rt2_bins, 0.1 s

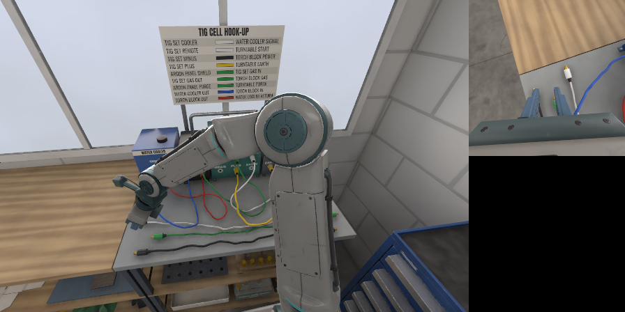R 423 363 128, 15 48 -86, 95 -30 0, 26. Base. Head -11 37. Camera 9 134 654, 79 -15 -60, -18 -98 0

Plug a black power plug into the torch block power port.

0 120 127 115 128 128 143 194 128 128 128 128 128
